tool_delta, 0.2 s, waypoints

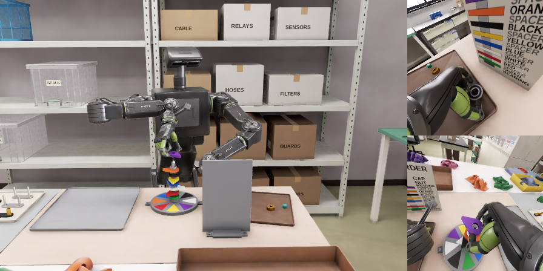R -124 430 1258, 32 93 -20, -52 -1 -86, 23, tips 17 20 107, 17 72 108, 6 44 64, -10 42 57, -22 41 52. L 80 635 1140, -14 93 -34, -92 1 39, 31, tips 16 -15 107, 16 -79 108, 7 -44 74, -10 -40 66, -22 -39 60. Base. Camera 642, 0 26 96, 100 0 0

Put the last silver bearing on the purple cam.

R491500521500500499485t500503499i501496499m500500500r500500500l500500499 L497500505499500500478t501494499i501507499m500500499r500499500l500500500 B500500500
